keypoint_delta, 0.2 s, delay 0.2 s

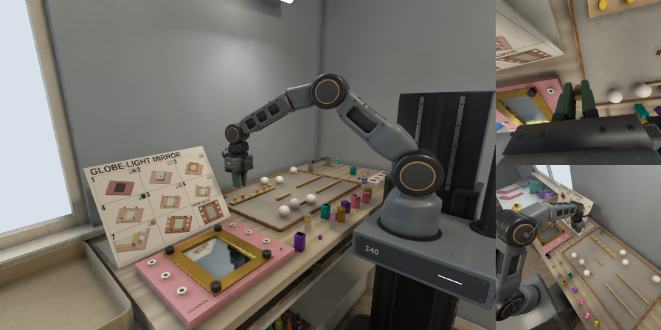R -40 312 926, 0 100 0, 72 0 70, 13. Base. Camera 450, -1 25 97, 100 3 0

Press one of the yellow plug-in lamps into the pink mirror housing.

R482525416510500508491500489 B500500500
